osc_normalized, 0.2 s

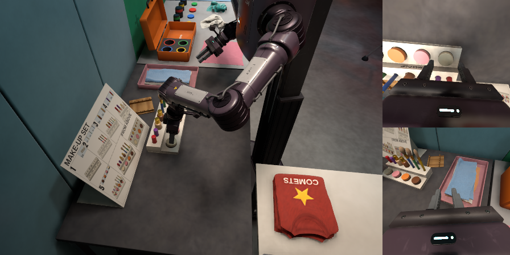R 258 -269 170, 81 14 -57, 17 -99 -1, 26. L 443 156 83, 14 -4 -99, 26 96 0, 62. Base. Camera 442 918 963, -7 -67 -74, -99 14 -3

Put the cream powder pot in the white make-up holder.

[-0.001, -0.002, 0.002, 0.000, 0.000, 0.000, 0.03, -0.107, 0.074, 0.146, 0.000, 0.000, 0.000, -0.41, 0.000, 0.000, 0.000]
